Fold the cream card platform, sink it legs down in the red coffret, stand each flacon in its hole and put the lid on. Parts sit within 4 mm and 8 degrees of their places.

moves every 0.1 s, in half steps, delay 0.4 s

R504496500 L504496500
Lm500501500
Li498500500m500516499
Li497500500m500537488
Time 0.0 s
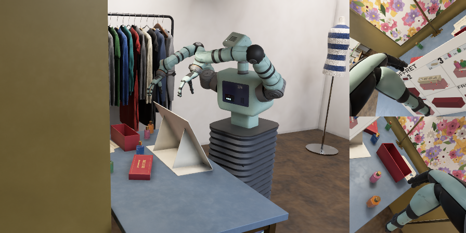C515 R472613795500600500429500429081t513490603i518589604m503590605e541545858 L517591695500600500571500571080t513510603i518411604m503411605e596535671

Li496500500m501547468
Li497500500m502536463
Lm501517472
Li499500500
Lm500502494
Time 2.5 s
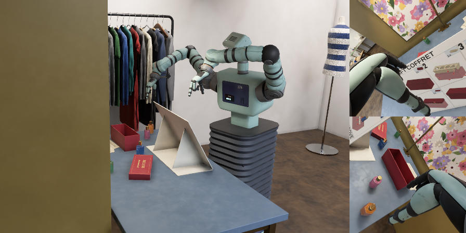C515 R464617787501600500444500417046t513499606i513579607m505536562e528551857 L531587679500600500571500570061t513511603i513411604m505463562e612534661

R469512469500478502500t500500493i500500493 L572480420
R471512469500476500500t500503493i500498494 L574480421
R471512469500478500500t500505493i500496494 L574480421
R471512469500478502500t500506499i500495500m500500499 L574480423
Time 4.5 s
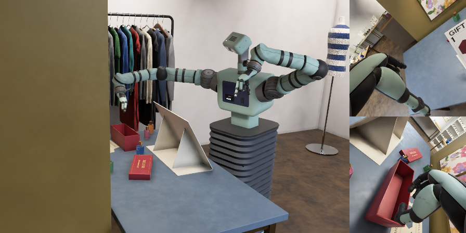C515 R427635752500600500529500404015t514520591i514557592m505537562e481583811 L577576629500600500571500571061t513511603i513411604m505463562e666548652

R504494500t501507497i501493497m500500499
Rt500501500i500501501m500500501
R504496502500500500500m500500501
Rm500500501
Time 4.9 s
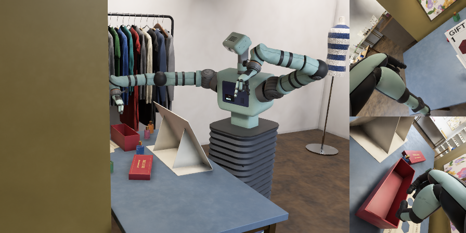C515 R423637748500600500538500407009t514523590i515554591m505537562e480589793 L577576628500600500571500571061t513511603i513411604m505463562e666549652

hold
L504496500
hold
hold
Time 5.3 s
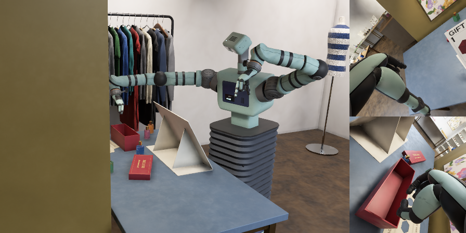C515 R423637748500600500538500407007t514525590i515554592m505537563e480589793 L577576629500600500571500571061t513511603i513411604m505463562e666549652

hold
hold
B502496504
B506484513
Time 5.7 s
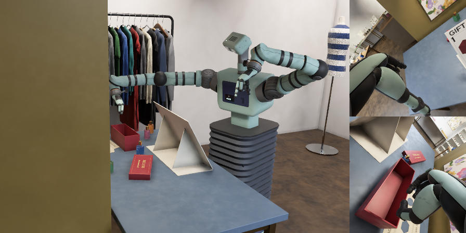C515 R423637748500600500538500407009t514524590i515555592m505537563e480589793 L577576629500600500571500571061t513511603i513411604m505463562e666549652

B512470525
B518460535
B521454540
B521452541
B519457538
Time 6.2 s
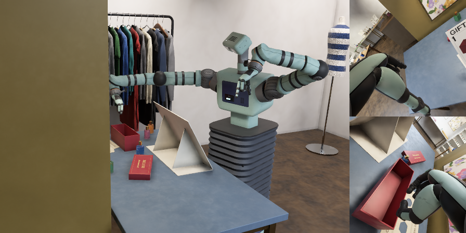C515 R422636745499600500539501408009t514524590i515555592m505537563e476589792 L578576628500600500570500572061t513511603i513411604m505463562e665549655

B514466530
B508479518
hold
R516490502
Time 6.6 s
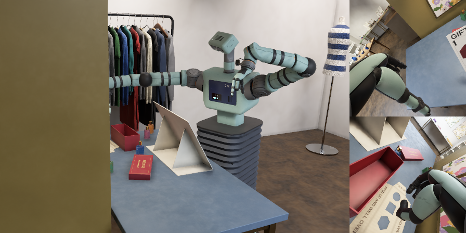C515 R403638731500600500550500413009t514524590i515555592m505537563e454589783 L571576634501600500561500579061t513511603i513411604m505463562e658548669

hold
hold
hold
hold
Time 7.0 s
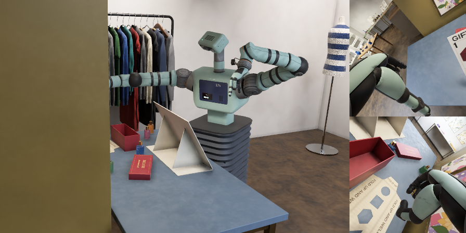C515 R396637723500600500555500416009t514524590i515555592m505537563e443588779 L570576636501600500556500583061t513511603i513411604m505463562e655549677

hold
hold
hold
hold
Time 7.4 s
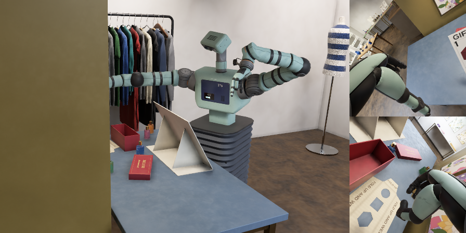C515 R397637723500600500555500416009t514524590i515555592m505537563e444589778 L571576636500600500556500583061t513511603i513411604m505463562e654549676

R504500502 L500502500
R502514500e498528498 L498514500e493526487
R502532500e491556505 L500530500e492554477
R502546500502500498500e489570509 L500544496502500498500e492568475
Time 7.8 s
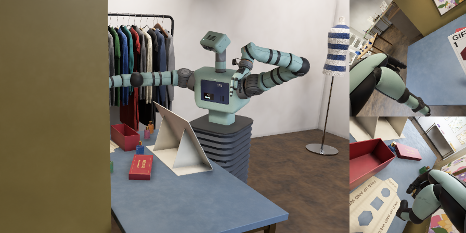C515 R397637723500600500555500416009t514524590i515555592m505537563e444589778 L571576636500600500556500583061t513511603i513411604m505463562e654549676

R502550500e489574509 L500550496e494570477
R502550500e489574513 L502550500e496570480
R502540502e489566513 L502542502e496564482
R504536504e489564511 L504538504e494562481
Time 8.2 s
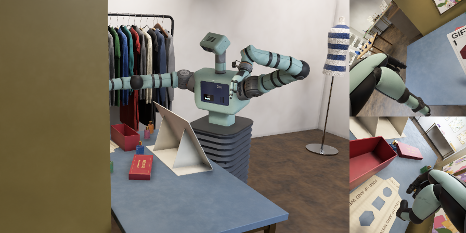C515 R397641723500600500555500416009t514524590i515555592m505537563e443595779 L571580636500600500556500583061t513511603i513411604m505463562e654554674

R504534504e489562509 L504534504e494562481
R504532502e489560509 L504532504e492560481
R504520502498500500500e489556509 L504524504500500502500e490560481
Re493538505 L506508505e492542483
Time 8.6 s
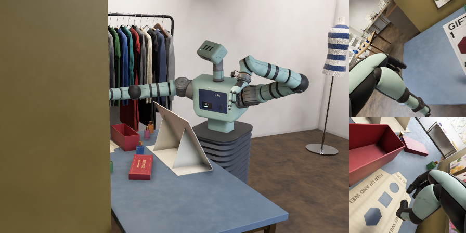C515 R397653722500600501555501417009t514524590i515555592m505537563e440611782 L570592635501600501556499583061t513511603i513411604m505463562e653570670

R504494504 L506494505e495516491
L503492506498500500500
L504498504
hold
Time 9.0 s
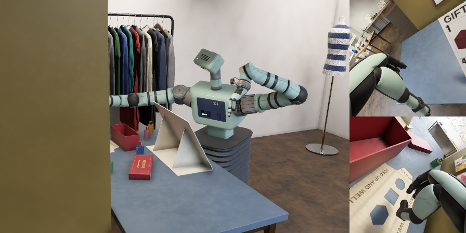C515 R397660723500600500555500416009t514524590i515555592m505537563e437624786 L571600635500600501556499583061t513511603i513411604m505463562e652583666

R502500498
R502508496500500502500
R504522498
R504526498
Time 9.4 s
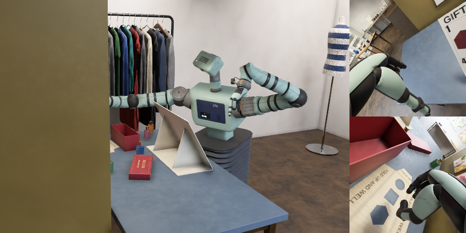C515 R397660723500600500555500416009t514524590i515555592m505537563e437625787 L571599636500600499556500583061t513511603i513411604m505463562e652585666

R504526498
R504518498
R502506500
hold
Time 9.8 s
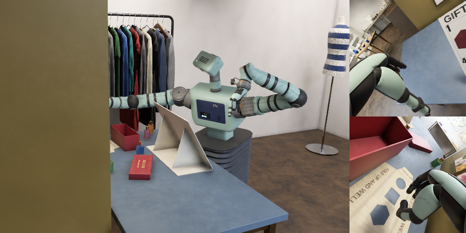C515 R397662723499600500555500416009t514524590i515555592m505537563e437627787 L571599636500600500556500583061t513511603i513411604m505463562e652585665

hold
hold
hold
R504496502
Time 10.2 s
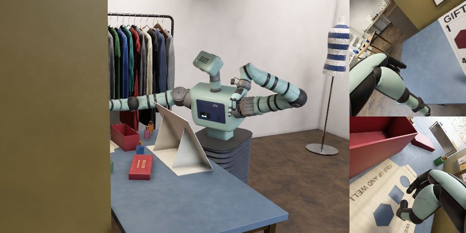C515 R397667722499600500555500417009t514524590i515555592m505537563e438629786 L571599636500600500556500583061t513511603i513411604m505463562e652585665

R504494502
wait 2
R504500502
R502512504
R499526506
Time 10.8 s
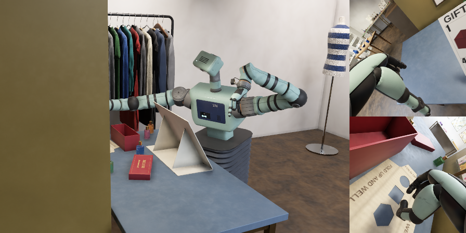C515 R397666722499600500555500416009t514524590i515555592m505537563e438629787 L571599636500600500556500583061t513511603i513411604m505463562e652585665

R500530504500500498500
R500526504
R502522502
R504518502
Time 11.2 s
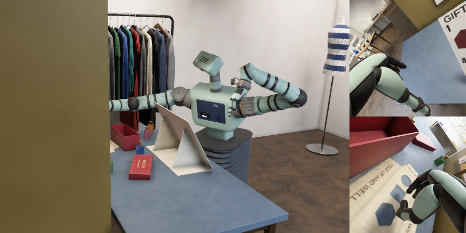C515 R397669723499600500555500416009t514524590i515555592m505537563e438630787 L571599636500600500556500583061t513511603i513411604m505463562e652585665

R504508502
hold
hold
hold
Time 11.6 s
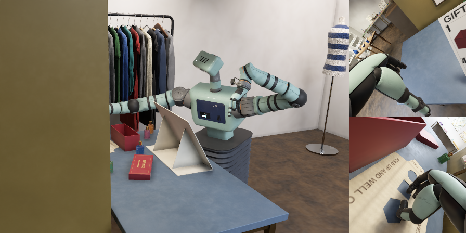C515 R397675723501600500555500417009t514524590i515555592m505537563e438632786 L571599636500600500556500583061t513511603i513411604m505463562e652585665

R502498502
hold
R502498500
hold
R504498502
R504498502
hold
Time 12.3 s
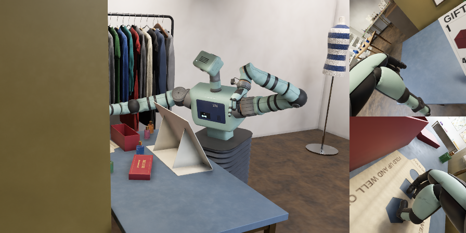C515 R397676723500600500555500417009t514524590i515555592m505537563e439633786 L571599636500600500556500583061t513511603i513411604m505463562e652585665

hold
hold
R502498500
hold
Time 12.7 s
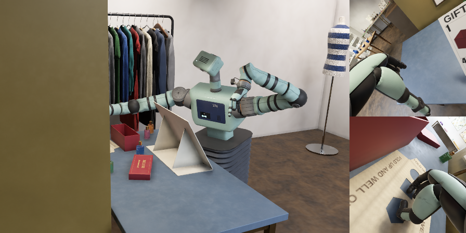C515 R397677723500600500555500417009t514524590i515555592m505537563e439633786 L571599636500600500556500583061t513511603i513411604m505463562e652585665

R502500502
hold
hold
R502498502
hold
hold
Rt500505500i500495500
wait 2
Rt501500500i500497500
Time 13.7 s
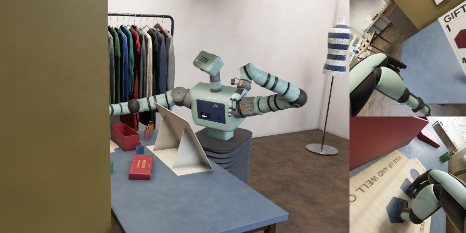C515 R397677723500600500555500417009t514524590i515554591m505537563e439634785 L571599636500600500556500583061t513511603i513411604m505463562e652585665

Rt500499499i500498499
Rt501502498i501496498m500500498
Rt500505497i501495497m500500497
hold
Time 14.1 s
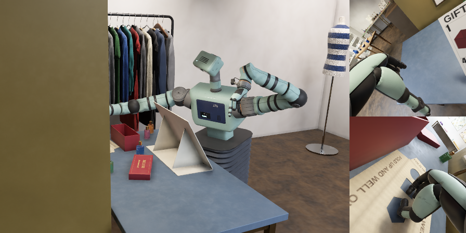C515 R397677723500600500555500417004t514528591i515551592m505537562e439634785 L571599636500600500556500583061t513511603i513411604m505463562e652585665

R504498502t500506498i501494498m500500497
hold
Rm500500497
R502500502t500506497
hold
Rm500500498
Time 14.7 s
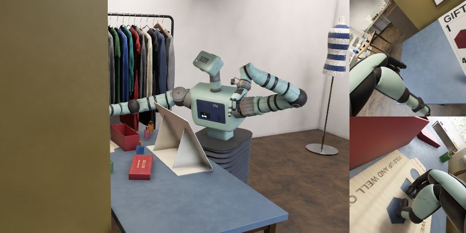C515 R397677723500600500555500416004t515527590i515550591m505537559e439634786 L571599636500600500556500583061t513511603i513411604m505463562e652585665

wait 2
R496478498m500500498
R488452495
R492430495m500501498
R498416498
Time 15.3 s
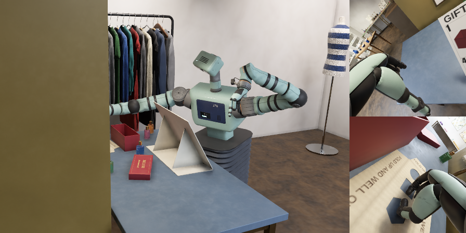C515 R397677723500600500555500416004t515527590i515550591m505537555e439634786 L571599636500600500556500583061t513511603i513411604m505463562e652585665

R502402500
R506394499
R517396492
R530402483i501494497
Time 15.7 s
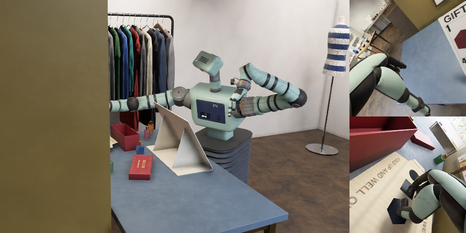C515 R395666722500600500555500417004t515527590i515550592m505537553e438629783 L571599636500600500556500583061t513511603i513411604m505463562e652585665

R549414471t500506498
R562426462
R568432456
R573436455
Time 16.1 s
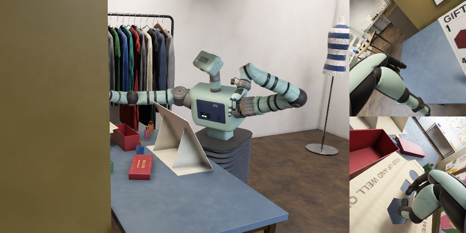C515 R397644720500600500555500417004t515527590i515550592m505538553e437619782 L571599636500600500556500583061t513511603i513411604m505463562e652585665

R573436455
R573436455
R573436455
R573436455
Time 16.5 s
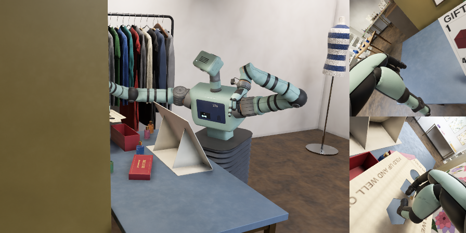C515 R411628711500600500555501417004t515527591i515550592m505538553e436613782 L571599636500600500556500583061t513511603i513411604m505463562e652585665

R573436455
R573436455
R571436455500498500500
R571436455
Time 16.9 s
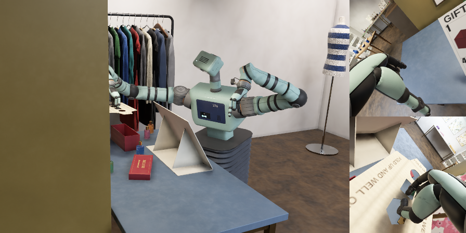C515 R426614701500600500555501416004t515527591i515549592m505538553e437607776 L571599636500600500556500583061t513511603i513411604m505463562e652585665

R568440458498500500500
R560446464
R543458474
R527474487
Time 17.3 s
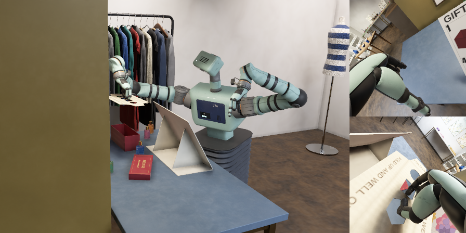C515 R442600690500600501556501417004t515527591i515549592m505538553e440599766 L571599636500600500556500583061t513511603i513411604m505463562e652585665

R513486495
hold
R500498504
hold
